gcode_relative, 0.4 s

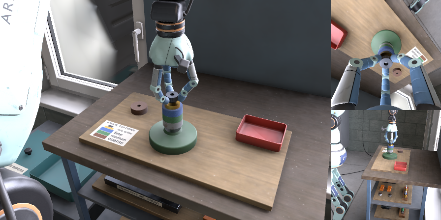R 454 36 147, 1 0 -100, -21 98 -1, 24, tips 0 -20 146, 18 11 146, -17 9 146. Base. Camera -65 -233 494, 73 40 -55, 47 -88 -3

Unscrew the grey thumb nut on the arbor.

G91 G1 X0.0 Y0.0 Z0.0 A-0.2 B0.6 C48.1 S9.0
M100 (index) 1.1 -1.0 0.3
